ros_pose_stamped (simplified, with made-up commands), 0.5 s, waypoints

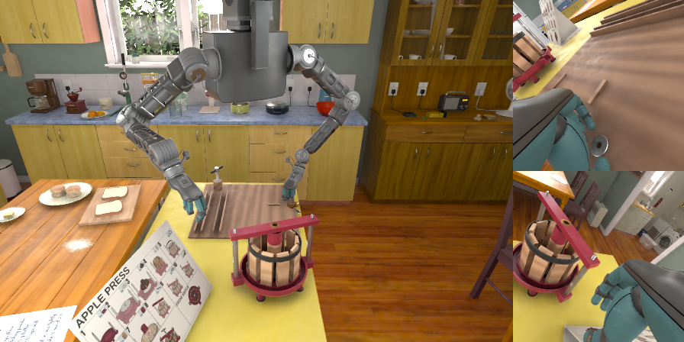R 392 -398 1121, 1 1 -100, 94 34 1, 35, tips 15 22 124, 24 72 126, 6 72 125, -10 40 66. L 106 169 869, -1 1 -100, -49 87 1, 26, tips 16 -18 107, 16 -75 107, 6 -43 75, -10 -40 66. Base. Camera 1245 -629 1692, -79 43 -44, 47 88 0
right_pose: {position: {x: 0.3918, y: -0.3979, z: 1.1207}, orientation: {x: 0.575, y: 0.818, z: 0.007, w: 0.001}}
right_gripper: {position: 0.0355}
right_thumb: {thumb_x: 0.0145, thumb_y: 0.0218, thumb_z: 0.1242}
right_index: {index_x: 0.0235, index_y: 0.0723, index_z: 0.1256}
right_middle: {middle_x: 0.0060, middle_y: 0.0722, middle_z: 0.1250}
right_ring: {ring_x: -0.0099, ring_y: 0.0405, ring_z: 0.0657}
left_pose: {position: {x: 0.1061, y: 0.1692, z: 0.8692}, orientation: {x: 0.256, y: -0.967, z: -0.005, w: 0.005}}
left_gripper: {position: 0.0260}
left_thumb: {thumb_x: 0.0165, thumb_y: -0.0182, thumb_z: 0.1070}
left_index: {index_x: 0.0163, index_y: -0.0751, index_z: 0.1074}
left_middle: {middle_x: 0.0060, middle_y: -0.0434, middle_z: 0.0747}
left_ring: {ring_x: -0.0099, ring_y: -0.0403, ring_z: 0.0656}
base: {forward: 0.0000, left: 0.0000, turn_left: 0.000}

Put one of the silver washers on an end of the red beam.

right_pose: {position: {x: 0.3919, y: -0.3978, z: 1.1207}, orientation: {x: 0.575, y: 0.818, z: 0.007, w: 0.000}}
right_gripper: {position: 0.0359}
right_thumb: {thumb_x: 0.0146, thumb_y: 0.0215, thumb_z: 0.1244}
right_index: {index_x: 0.0235, index_y: 0.0726, index_z: 0.1258}
right_middle: {middle_x: 0.0060, middle_y: 0.0724, middle_z: 0.1251}
right_ring: {ring_x: -0.0099, ring_y: 0.0405, ring_z: 0.0658}
left_pose: {position: {x: 0.1049, y: 0.1704, z: 0.8619}, orientation: {x: 0.256, y: -0.967, z: -0.005, w: 0.005}}
left_thumb: {thumb_x: 0.0165, thumb_y: -0.0182, thumb_z: 0.1071}
left_index: {index_x: 0.0164, index_y: -0.0758, index_z: 0.1079}
left_middle: {middle_x: 0.0060, middle_y: -0.0434, middle_z: 0.0748}
left_ring: {ring_x: -0.0099, ring_y: -0.0406, ring_z: 0.0664}
base: {forward: 0.0000, left: 0.0001, turn_left: 0.000}
